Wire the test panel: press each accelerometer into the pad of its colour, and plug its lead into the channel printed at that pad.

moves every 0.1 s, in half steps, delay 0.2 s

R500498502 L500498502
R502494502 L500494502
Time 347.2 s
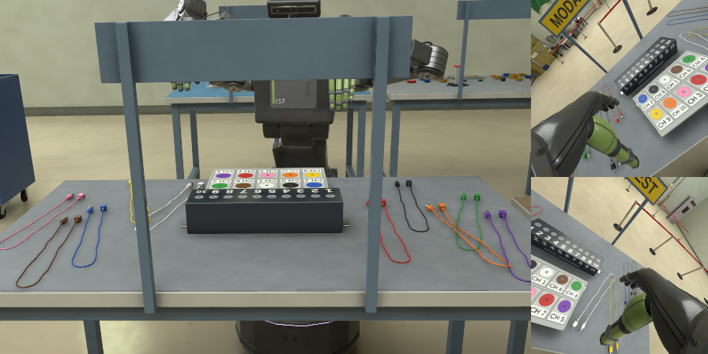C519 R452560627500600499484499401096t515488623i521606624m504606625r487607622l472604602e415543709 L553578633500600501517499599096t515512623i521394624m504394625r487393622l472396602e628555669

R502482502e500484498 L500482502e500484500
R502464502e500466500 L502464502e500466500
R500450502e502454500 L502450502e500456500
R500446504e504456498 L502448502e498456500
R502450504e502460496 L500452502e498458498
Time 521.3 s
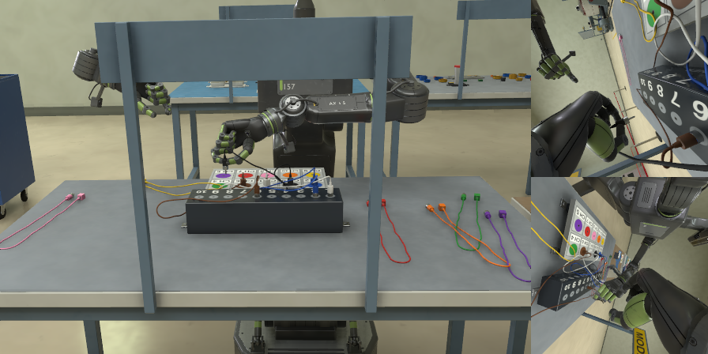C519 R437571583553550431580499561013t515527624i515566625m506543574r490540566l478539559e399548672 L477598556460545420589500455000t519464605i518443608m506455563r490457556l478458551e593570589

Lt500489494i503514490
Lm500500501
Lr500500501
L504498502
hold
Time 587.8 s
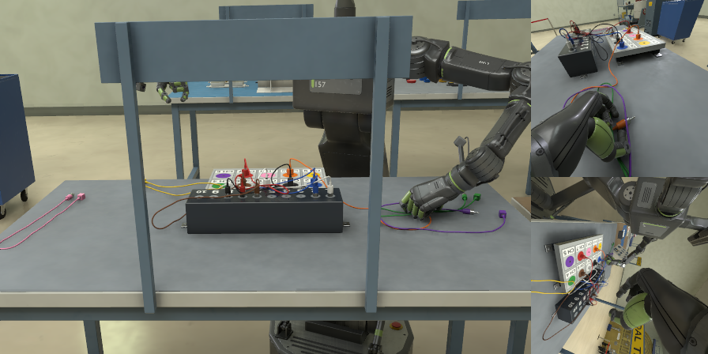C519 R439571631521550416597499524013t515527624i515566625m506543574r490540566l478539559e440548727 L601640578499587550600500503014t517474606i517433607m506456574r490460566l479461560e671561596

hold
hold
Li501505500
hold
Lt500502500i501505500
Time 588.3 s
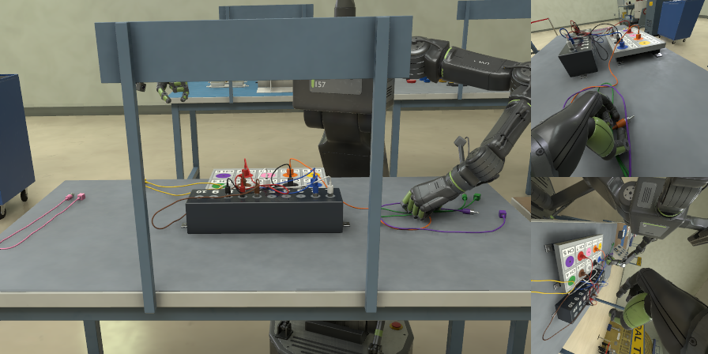C519 R439571631521550416597499524013t515527624i515566625m506543574r490540566l478539559e440548727 L601640578499587550600500503008t518470606i518437608m506456574r490460566l479461560e671561596

Lt499503500i500505500
Li500505500
Li500505500
Li501505500
Lt501494498i501505497r500500499
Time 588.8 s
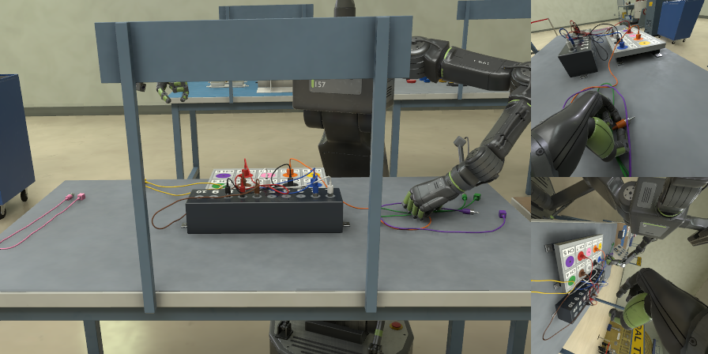C519 R439571631521550416597499524013t515527624i515566625m506543574r490540566l478539559e440548727 L601640578499587550600500503006t517471606i518443608m506456574r490460566l479461560e671561596

Lt502482492i503515489m500500497r500500497l500500498
Lt503472485i505522481l501500497
Lt502478488i504520485m500500497r500500497
Lt502481490i504519487m500500497r500500497l501499497
Lt503478487i505522484m500500497r500500497
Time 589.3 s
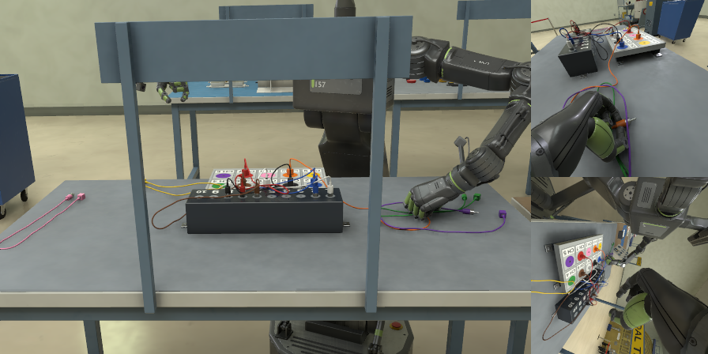C519 R439571631521550416597500524013t515527624i515566625m506543574r490540566l478539559e440548727 L601640578499587550600500503001t517467606i519445608m506456571r490460564l479461557e671561596

Lt504475484i506525480m500500497r500500497l500500498
Lt504473481i507527477m500500497r500500497l500500498
Lt504472479i507528475m500500497l500500498
Lm500500497r500499497l500499498
Lm500500497l500499498
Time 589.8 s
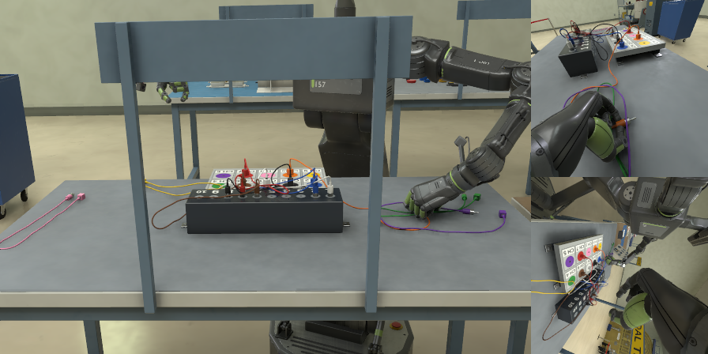C519 R439571631521550416597500524013t515527624i515566625m506543574r490540566l478539559e440548727 L601640578499587550600500503000t517466606i519445608m507456567r490460559l479460554e671561596

L499496492
L498488476
L499478464t504474481i507529476m500499499r500499499l500499499
L503468464t504477484i506526480m500499498
L499454484t503481488i505523484m500499498r500499498l500499498
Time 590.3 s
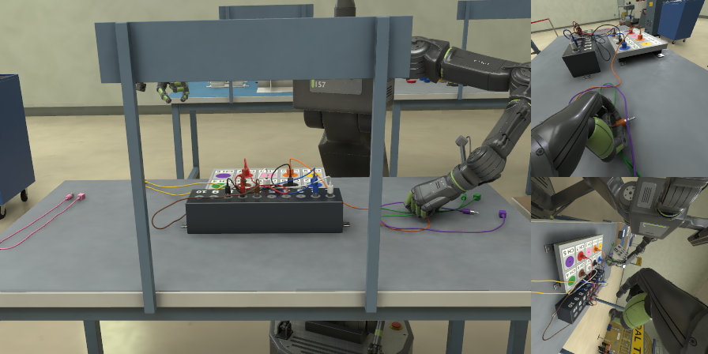C519 R439571631521550416597500524013t515527624i515566625m506543574r490540566l478539559e440548727 L601639576499587550600500503000t517465606i519444609m507456564r490459557l478459552e670561595

L495436516t502485491i504520488m500499498
L487422541t502486492i504518489r499499499
L476416556m500499500r499498500
L469418562t503483489i505521485m500500501l500500501
L470426558t503479487i505523483
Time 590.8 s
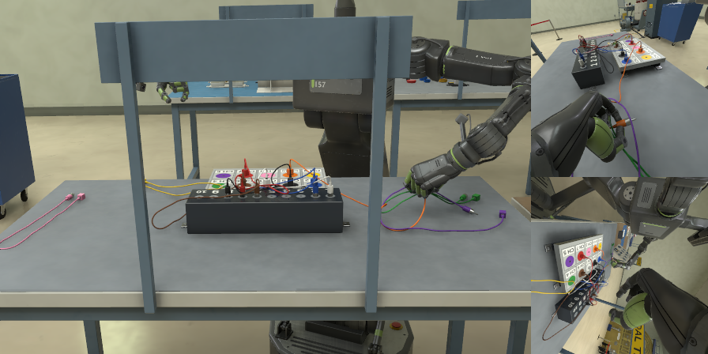C519 R439571631521550416597500524013t515527624i515566625m506543574r490540566l478539559e440548727 L599623576499587550600500503001t517466607i518444610m507454561r490458555l478458550e673557598

L474440546t504477484i506525480
L484456531t504474482i507527478
L493474519t504472479i507529474
Lt505471478i508530473m500500501
L500498502
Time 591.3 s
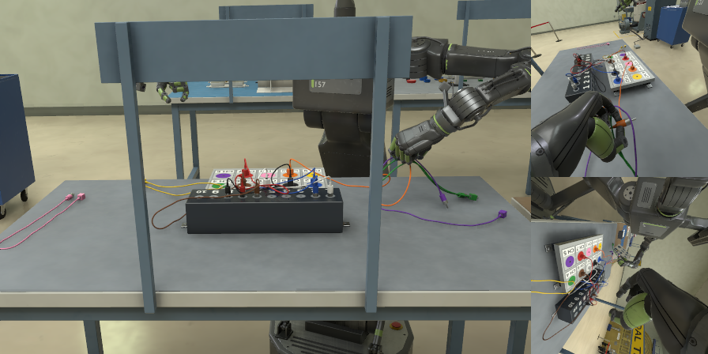C519 R439571631521550416597499524013t515527624i515566625m506543574r490540566l478539559e440548727 L592607588499587550600499503001t517466607i518445609m507454562r490457555l478458550e678552603

Li508530473
hold
hold
hold
L500498502
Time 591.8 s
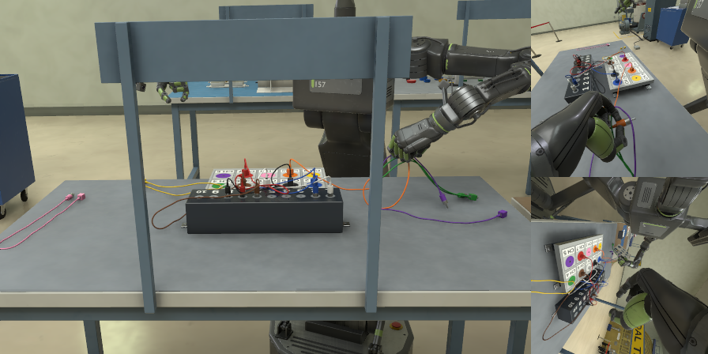C519 R439571631521550416597499524013t515527624i515566625m506543574r490540566l478539559e440548727 L592607589499587550600500503001t517465606i518444609m507454563r490457555l478458550e678551604

L498498502
hold
hold
hold
hold
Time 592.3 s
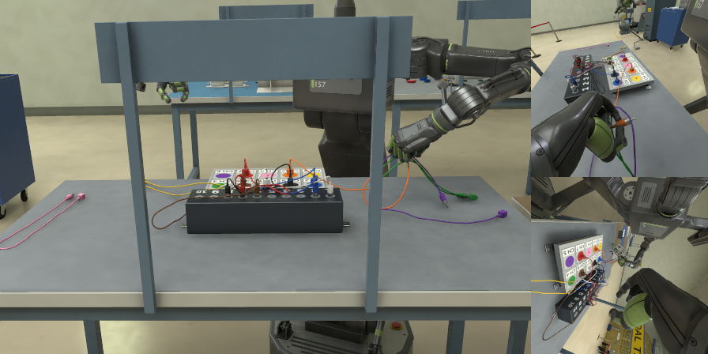C519 R439571631521550416597499524013t515527624i515566625m506543574r490540566l478539559e440548727 L591607589499587550600500503001t517465606i518444609m507454563r490457555l478458550e678551603

L496520496496500500500
L491544489490500501500
L485566483486500501500
L482580479482500499500e482516475
L480582478482500499500t504474481i507529476e478518472
L482574479482500501500t505472478i508531473e480520476
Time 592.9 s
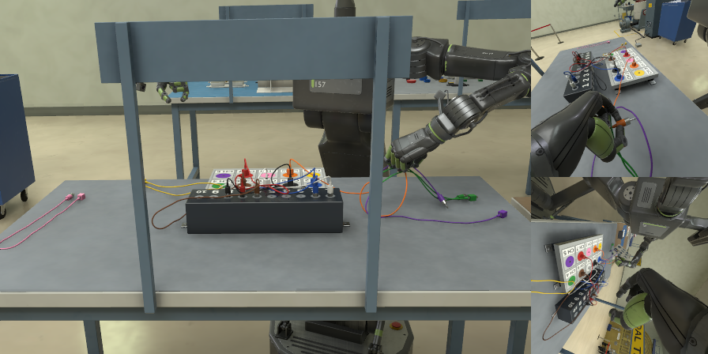C519 R439571631521550416597500524013t515527624i515566625m506543574r490540566l478539559e440548727 L589615587498589545600500503001t517465606i518444609m507454563r490457555l478458550e676554601

L487566485486500501500
L491554487490500499500
L495538486494500500500
L497526482t504475482i507528477m500500499
L500512474498498500500t504478485i506525481m500500498r500499498l500500499
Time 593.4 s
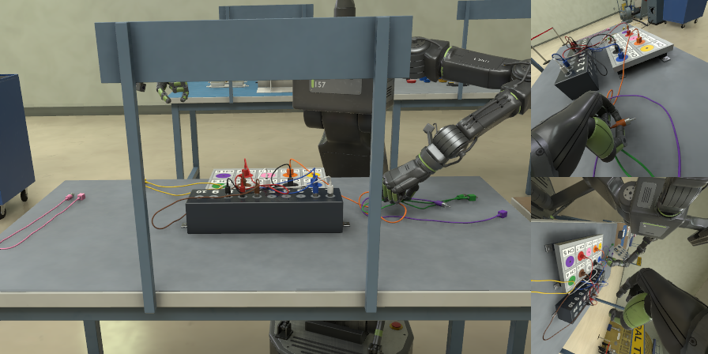C519 R439571631521550416597499524013t515527624i515566625m506543574r490540566l478539559e440548727 L585636581499594533600500503001t517465606i518444610m507454563r490457555l478458550e670559594

L500502470498498500500t503482489i505522485m500499497l500499499
L502496470t502486491i504519488m500500499l500500499
L502498474r500500501l501500500
L503498484
hold
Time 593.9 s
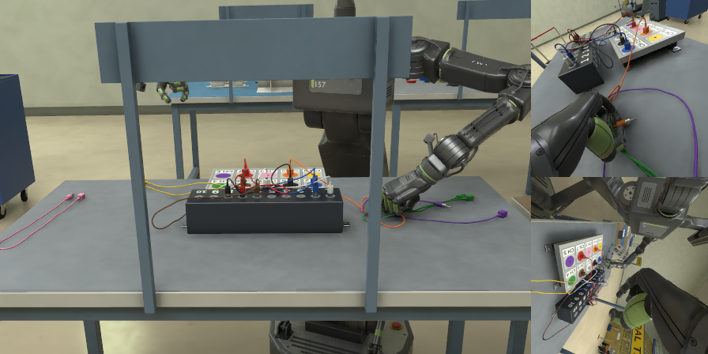C519 R439571631521550416597499524013t515527624i515566625m506543574r490540566l478539559e440548727 L584639574499595531600500504001t517466607i518444610m507454560r490456554l477457549e667562592

Lm500500502l501501501
hold
hold
L499498508506500500500
L501498514512500501500
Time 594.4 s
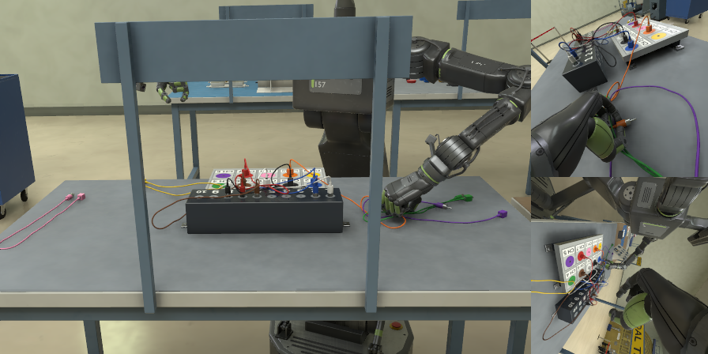C519 R439571631521550416597499524013t515527624i515566625m506543574r490540566l478539559e440548727 L584639572499595531600500504001t517466607i519445610m507454562r490456556l478458550e666562591

L501498518516500501500
L501498518518500501500
L501498518518500501500
L500498522518500501500
L502498530516500501500
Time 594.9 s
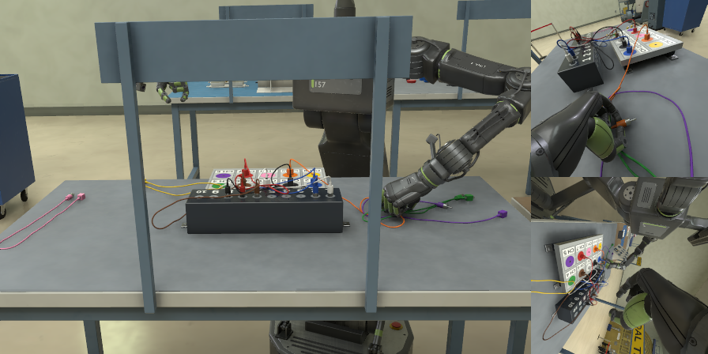C519 R439571631521550416597499524013t515527624i515566625m506543574r490540566l478539559e440548727 L584639576498590543600500504001t517466607i519445610m507454563r490456556l478458550e665563591

L501500540514500499500
L500500550512500499500
L500498556512500501500
L500498556512500501500
L500496554512500501500e506494504
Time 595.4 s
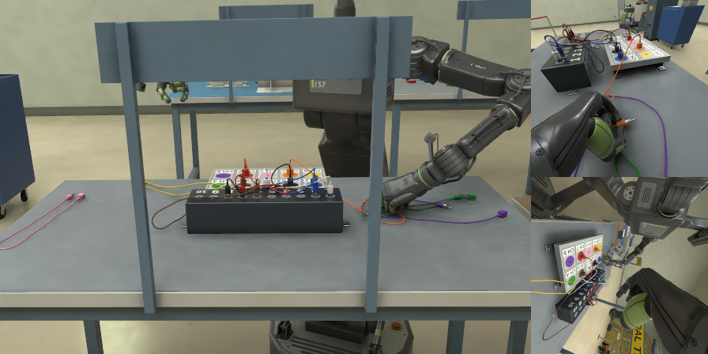C519 R439571631521550416597499524013t515527624i515566625m506543574r490540566l478539559e440548727 L584639587498584555600500504001t517466607i519445610m507454563r490456556l478458550e666565591

L496482552512500501500
L490464549510500501500
L486448547510500501500
L485438545508500501500
L489446537508500501500t502483490i504520487r500501500
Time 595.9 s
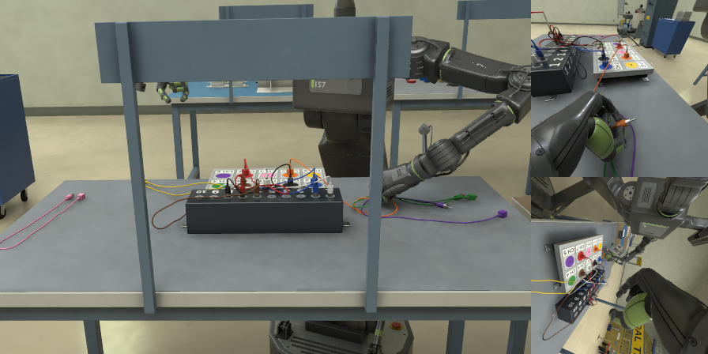C519 R439571631521550416597499524013t515527624i515566625m506543574r490540566l478539559e440548727 L582633601498577563600500504001t517466607i519445610m507454563r490456556l478458550e668563594

L492462525t502485491i504518488
L497480512
hold
hold
hold
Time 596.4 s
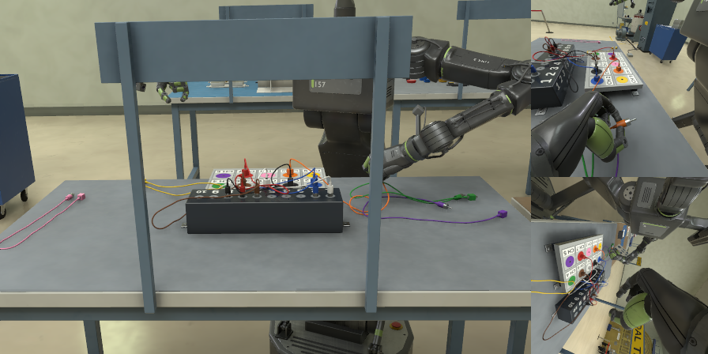C519 R439571631521550416597499524013t515527624i515566625m506543574r490540566l478539559e440548727 L579623608498575567600500504001t517466607i518445610m507454563r490457556l478458550e671560595

L486476501
L470452500
L454428499
L440412497
L426408492498502502500e453488452
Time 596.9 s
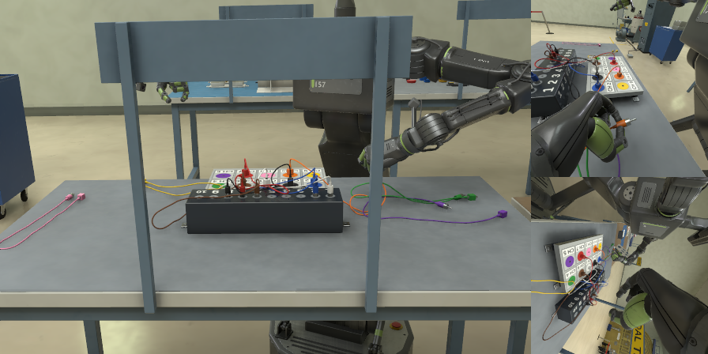C519 R439571631521550416597500524013t515527624i515566625m506543574r490540566l478539559e440548727 L575616608498575567600500504001t517466607i518445610m507454563r490457556l478458550e670559594

L415412486492502503500
L405424479473504506500
L400436474457508511500t502483490i504519487
L394446472449510512500t503480488i505522484
L390458470447510512500t504477485i506524481e398460448
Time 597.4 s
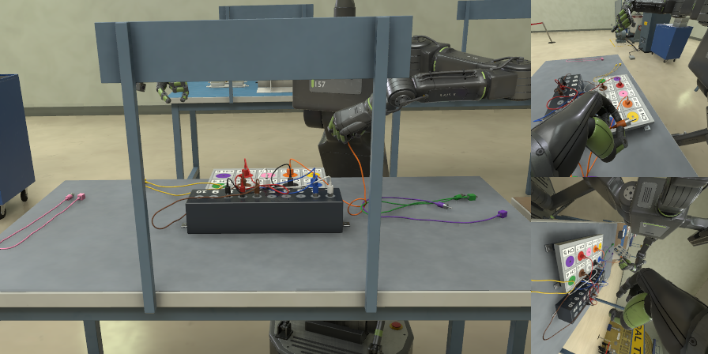C519 R439571631521550416597499524013t515527624i515566625m506543574r490540566l478539559e440548727 L552594603497583556600503500001t517466607i518445610m507454563r490457556l478458550e655556581

L388466469447510514500t504475483i506526479e391458458
L390472470447510514500t505472480i507528475e394460470
Re500498500 L388478471447508514500t505470477i508530472e389460480
L386488473447508512500
L385494477447510512500t505471478
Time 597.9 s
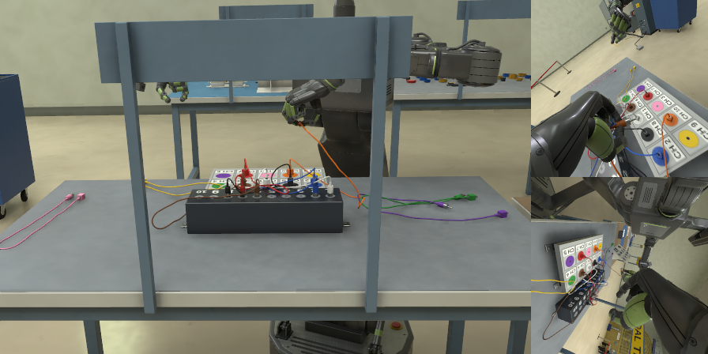C519 R439571631521550416597500524013t515527624i515566625m506543574r490540566l478539559e440547727 L521585593490599511598511487001t517466607i518445610m507454563r490457556l478458550e627546569

L385496479447510514500
L385504481447510514500
L385508479447510512500
L388514471445510512500e400504527
L399520458443510514500e416512528
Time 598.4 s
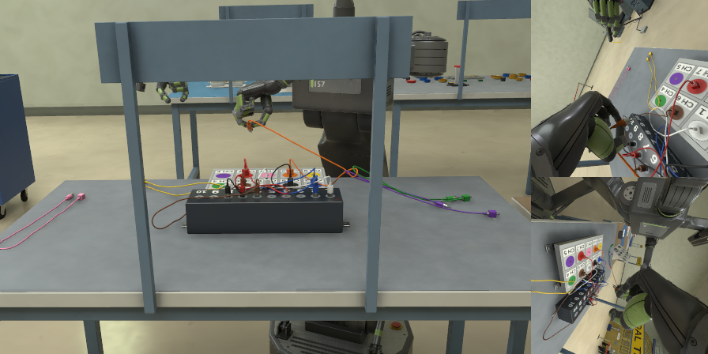C519 R439571631521550416597499524013t515527624i515566625m506543574r490540566l478539559e440548727 L488584585479591465595512472001t517465607i518444610m507454563r490457556l478458550e597540569

L418530438443510514500
L438542417445510514500
L459548409449510512500
L473548412455510511500
L487546439469506506500
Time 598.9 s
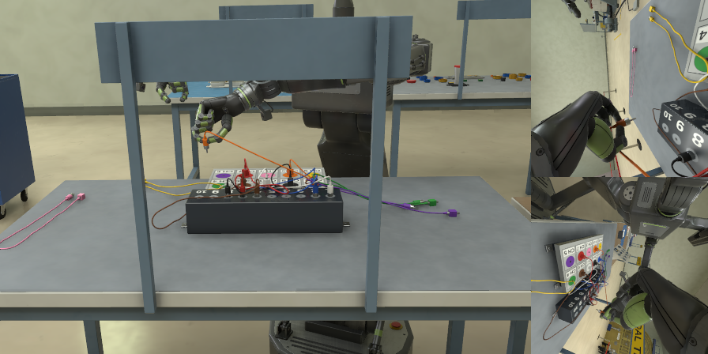C519 R439571631521550416597499524013t515527624i515566625m506543574r490540566l478539559e440548727 L464590568465561429591505459001t517465607i518444610m507454563r490457556l478458550e576545575

L496542470486502503500
L501524492494502502500t505473479i508529474
Lt504476483i507527478m500500499r500499499l500499499
Lt503480487i505524483m500499497r500499498
Lt502484490i504520486m500500498
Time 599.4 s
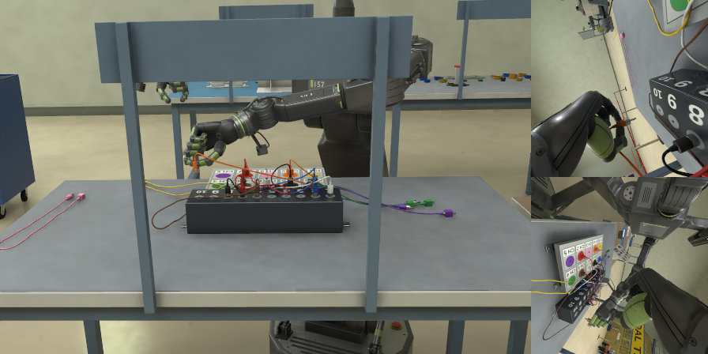C519 R439571631521550416597499524013t515527624i515566625m506543574r490540566l478539559e440548727 L460599557459545420589500454001t517465607i518444610m507454563r490457556l478458550e574558576

Lt502485491i504519488
Lm500501501r500500501l500500501
L506498500
L506496498
hold
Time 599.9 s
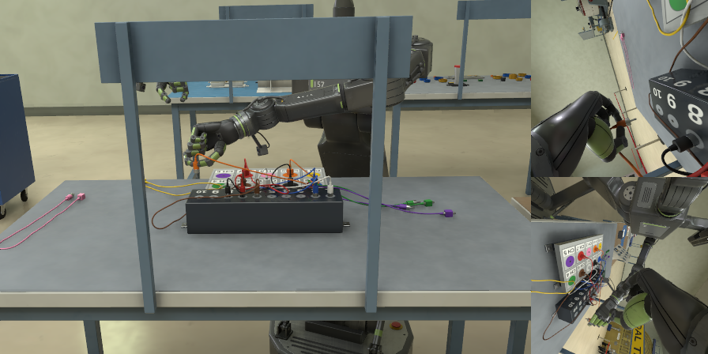C519 R439571631521550416597499524013t515527624i515566625m506543574r490540566l478539559e440548727 L460599557459545420589500454001t517466607i519445610m507455561r490456555l478457550e575558576

hold
hold
L504512502500500504500
L504528504497500508500
L506540504497500508500t502483490i504519486m500500501
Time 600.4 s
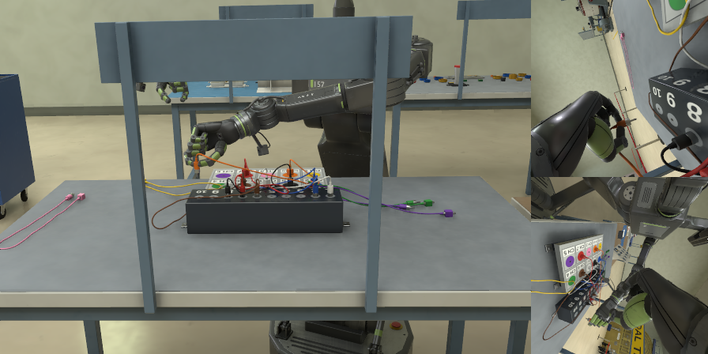C519 R439571631521550416597499524013t515527624i515566625m506543574r490540566l478539559e440548727 L460599557459544420589500454001t517466607i519445610m507455561r490456556l478457550e575558576

L504540504497500508500t502484491i504518488
L504534502
L502524502e497516508
L502514502
L502510502
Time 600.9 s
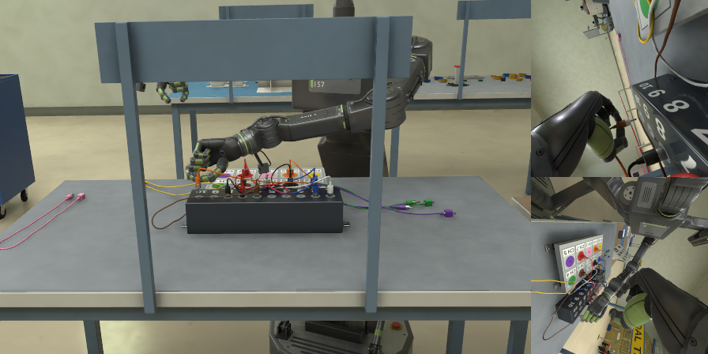C519 R439571631521550416597499524013t515527624i515566625m506543574r490540566l478539559e440548727 L460609558457541420589505454001t517466607i518445610m507455562r490456556l478457550e577571578

L504510500
L504506500
L504506500t503483490i504519487
Lt503480488i505522484
hold
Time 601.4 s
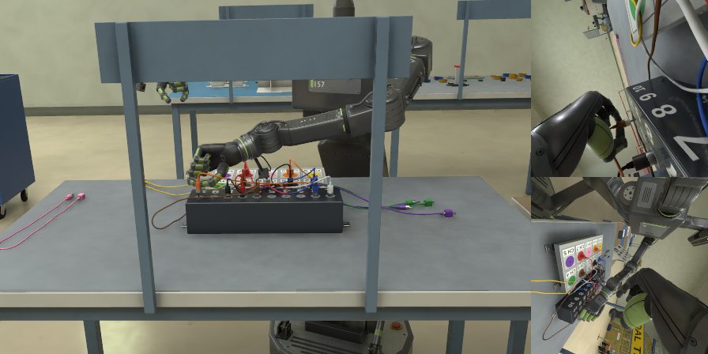C519 R439571631521550416597499524013t515527624i515566625m506543574r490540566l478539559e440548727 L461612558457541420589505454001t516466607i518445610m507455562r490456556l478457550e576572579

hold
L502502500t504476484i506525480
L504504500t505473481i507527477
L504508500t505471479i507529474
L504510498t506470477i508530472
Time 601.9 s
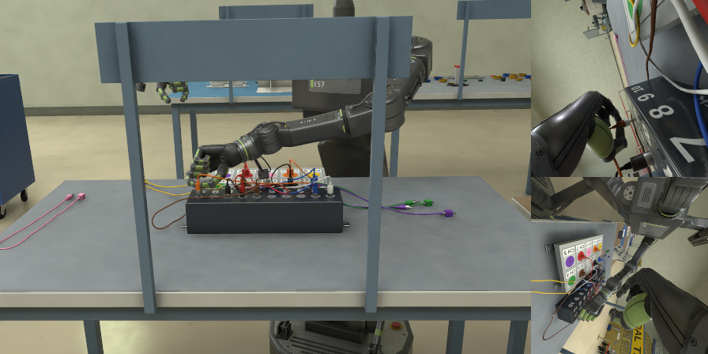C519 R439571631521550416597499524013t515527624i515566625m506543574r490540566l478539559e440548727 L460613558457541420589504454001t516466607i519445610m507455562r490456556l478457550e576573579

L504510498
L504512500
L504514500
L504518500
L504520498
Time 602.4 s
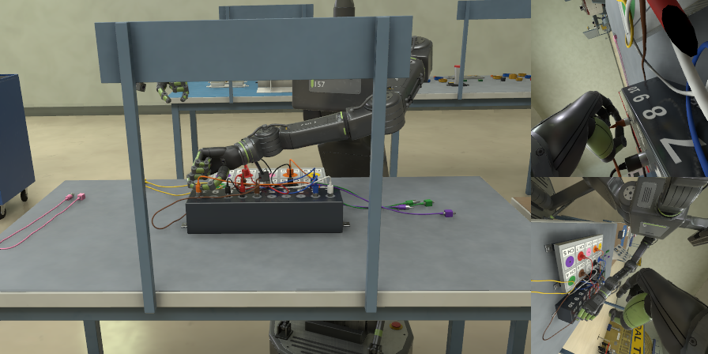C519 R439571631521550416597500524013t515527624i515566625m506543574r490540566l478539559e440548727 L461614558456541420589505454000t516465606i518444609m507455562r490456556l478457550e576574580

L504518498
L504520500
L504524498
L506526498
L506530498
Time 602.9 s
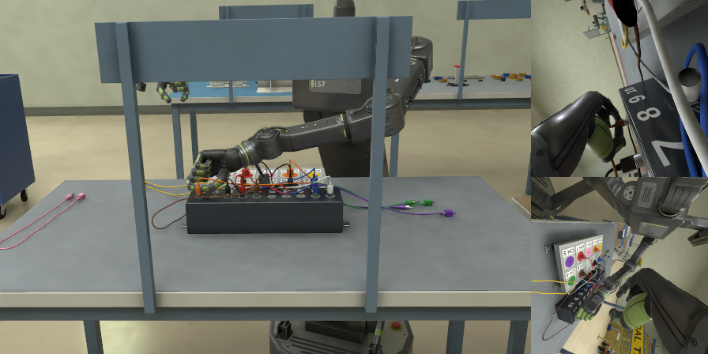C519 R439571631521550416597500524013t515527624i515566625m506543574r490540566l478539559e440548727 L461616558456540420589505454000t515464606i518443609m507455562r490456556l478457550e576576580

L506532498
Lt508473480i508532473
hold
hold
hold
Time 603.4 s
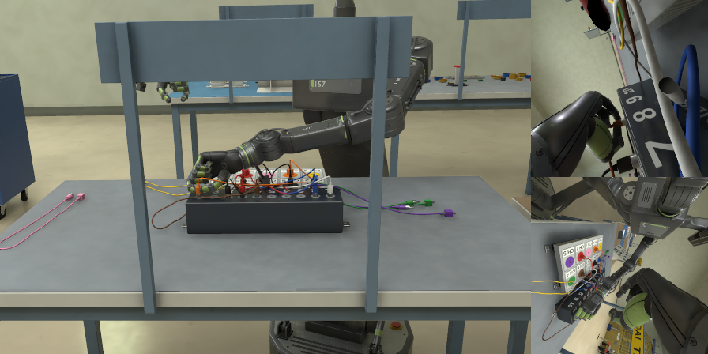C519 R439571631521550416597500524013t515527624i515566625m506543574r490540566l478539559e440548727 L461617558456540420589505454000t512463605i518442609m507455562r490456556l478457550e576577581

L504512500t510475483i508530476m500500501r500501501l501501501
L504500500t508486493i504519487m500501505r500502504l501502502
L504498500t506500500i501501496m500501508r500503507l501503506
L506498500t505507501i499492498m500501510
L513488513t505508501i499491498
L520470530t503508501i499492499r500500502l500500502
